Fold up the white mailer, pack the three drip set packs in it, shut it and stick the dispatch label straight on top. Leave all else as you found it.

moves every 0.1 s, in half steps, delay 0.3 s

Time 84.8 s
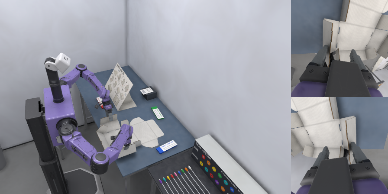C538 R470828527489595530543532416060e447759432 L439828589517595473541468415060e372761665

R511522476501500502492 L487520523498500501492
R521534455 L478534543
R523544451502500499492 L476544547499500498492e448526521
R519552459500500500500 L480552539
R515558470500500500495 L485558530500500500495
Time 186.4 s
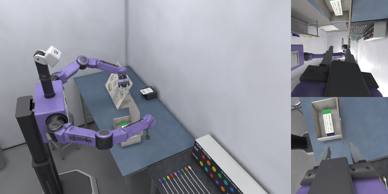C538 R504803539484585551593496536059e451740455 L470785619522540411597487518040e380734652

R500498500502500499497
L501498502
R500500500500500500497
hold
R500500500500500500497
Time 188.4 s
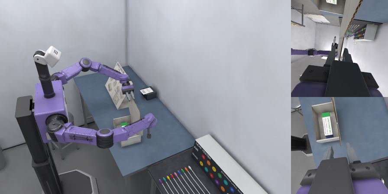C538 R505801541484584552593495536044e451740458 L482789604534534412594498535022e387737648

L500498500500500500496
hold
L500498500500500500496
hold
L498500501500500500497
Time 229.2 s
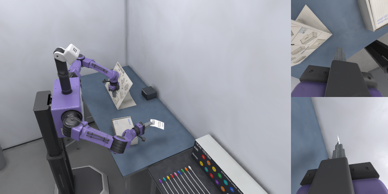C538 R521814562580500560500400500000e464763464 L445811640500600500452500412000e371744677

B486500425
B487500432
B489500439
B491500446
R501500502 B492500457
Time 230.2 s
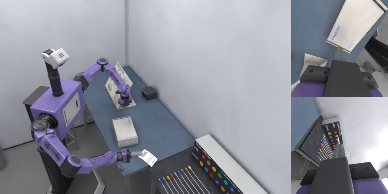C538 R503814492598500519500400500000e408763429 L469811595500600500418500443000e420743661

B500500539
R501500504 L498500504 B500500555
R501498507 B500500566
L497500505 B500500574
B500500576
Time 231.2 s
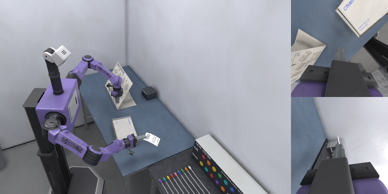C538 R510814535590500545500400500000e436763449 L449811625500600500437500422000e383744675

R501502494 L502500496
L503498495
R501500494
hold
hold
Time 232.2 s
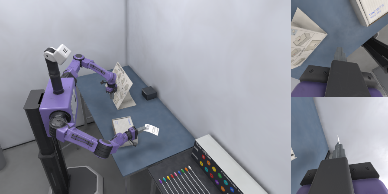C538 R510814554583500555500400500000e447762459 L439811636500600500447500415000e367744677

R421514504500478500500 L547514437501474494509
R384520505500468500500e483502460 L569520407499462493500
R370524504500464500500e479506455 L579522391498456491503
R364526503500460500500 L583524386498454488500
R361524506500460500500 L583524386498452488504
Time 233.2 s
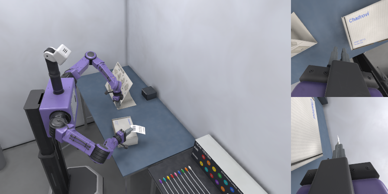C538 R482819555565500576500400501000e443763450 L456816613506600501477503403015e397733668

R436548580e510556564 L585524386496452488504e596504393
R465538571500494500500e508550558 L584524387496454488500e588512389
R483524547 L580522392497456490500e576514390
L559516417498466491500
L536508446
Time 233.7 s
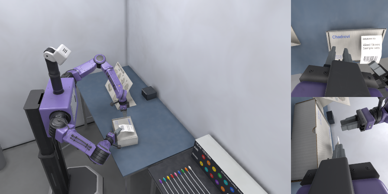C538 R461826562549500587500400500000e443768453 L471821592512599504508503400026e418731651

L516502475
hold
hold
hold
hold
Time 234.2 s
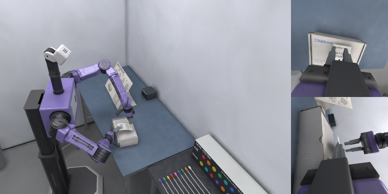C538 R459829567548500588500400500000e444772458 L481824577516599505528501404026e428733636

hold
R499512498
R499526498 L500502500
R499536498 L499516496
R499534498 L498534488
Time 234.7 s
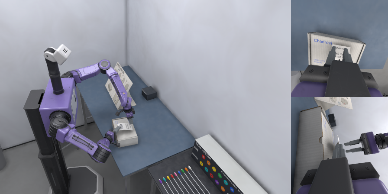C538 R459829568548500588500400500000e444772458 L482824577516599505529500404026e428733636

R499524498 L498548481
L498552481
L499550486e512530483
R500502500 L498544491e510530487
L499540496
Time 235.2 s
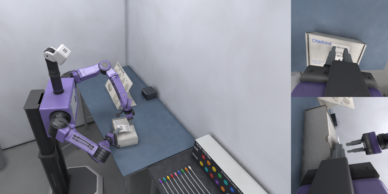C538 R459834567548500588500400500000e443775460 L482827576516599505529500404026e429734634

L499536498
L500532500
L500528500
L500520500
hold
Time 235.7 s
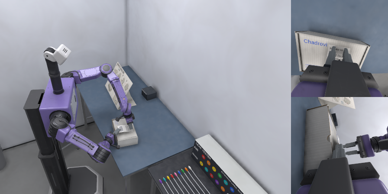C538 R459835567548500588500400500000e443775460 L481836574516599505529500404026e431739631

hold
hold
hold
R500496500500498500510
R496494498
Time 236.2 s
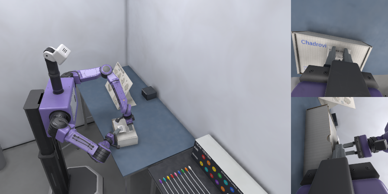C538 R459835567548500588500400500000e443775461 L481838574517598505528500404026e431740630

R481494495
R462500487500500500500
R449498477
R440496461500500500508 L498510501
R446494438 L490502497
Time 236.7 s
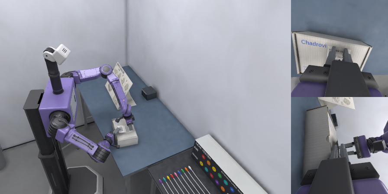C538 R458834567548500588500400500010e443775460 L481838574517598505528500404026e431740630

R452496411500500500506e469488422 L481492495
R459488394 L463490489
R462482385502500499507 L450490486e495484509
R462480382 L453496486e495488509
R463482386 L461508490
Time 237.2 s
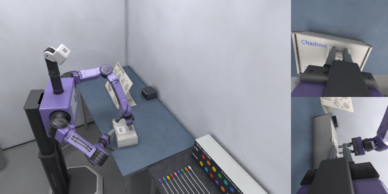C538 R448833559548501588500400501023e440775453 L481838574517598505529500404026e431740631

R472488417 L477518493
R484492451 L488522497
R494496479
hold
L489502499
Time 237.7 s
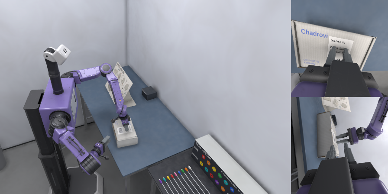C538 R441830538548500588500400500030e432768436 L473838572517598505528500404026e431738632

L479490496
L461488490
L452488487e497488505
L450496486e498492501
L457508488
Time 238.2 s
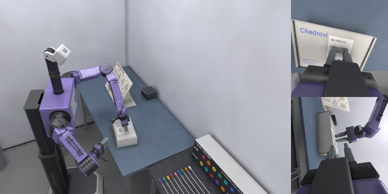C538 R441830536548500588500400500030e430767434 L472838571517598505528500404026e431738631

L474518493
L486522496
hold
L497512500
hold
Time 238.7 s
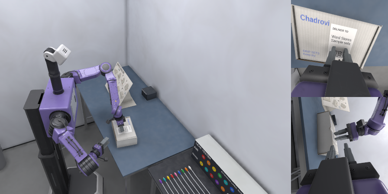C538 R440830536548500588500400500030e430767434 L464838569517598505528500404026e430736632

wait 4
R503500500
hold
hold
L494470505
L488432517500500500510e478458533
L479408547500500500500
L464406580500500500507
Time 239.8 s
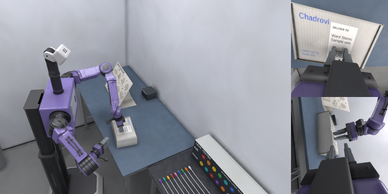C538 R441830536548500588499400500030e431767434 L464838569517598505529500404026e431736631

L452422607e420450608
L445432620500500500508e401462617
L445438626e387474618
L443440627501500502509e373484617
L442438626e359500612
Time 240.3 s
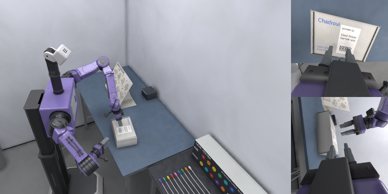C538 R441830536548500588500400500030e431767434 L459825578517598505528500404043e423727642

L444442619e355512600
L456458589e385516574
L474476554e430512540
Le470504517
L498498507501500502500
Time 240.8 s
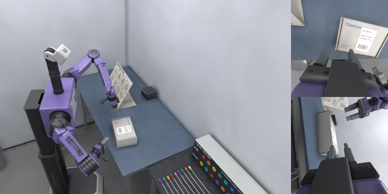C538 R441830536548500588500400500030e431767434 L449814602517598505528500404060e400725664

hold
R500500500
hold
hold
hold
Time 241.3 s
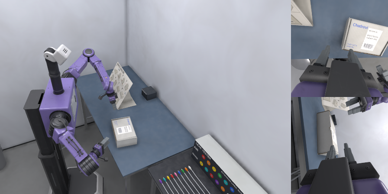C538 R441830536548500588500400500030e431767434 L446811608517598505528500404060e391726669

hold
hold
hold
hold
hold
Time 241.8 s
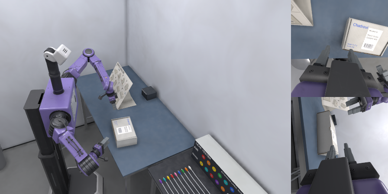C538 R441830536548500588500400500030e431767434 L446811608517598505528500404060e391726669

hold
hold
hold
hold
hold
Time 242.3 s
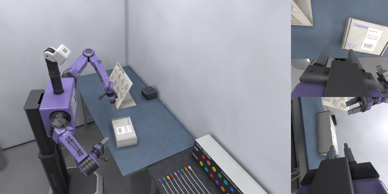C538 R441830536548500588500400500030e431767434 L446811608517598505528500404060e391726669

hold
hold
hold
hold
hold
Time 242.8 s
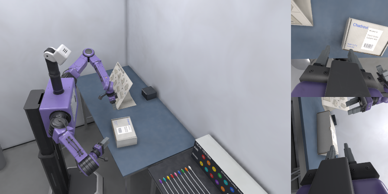C538 R441830536548500588500400500030e431767434 L446811608517598505528500404060e391726669

done
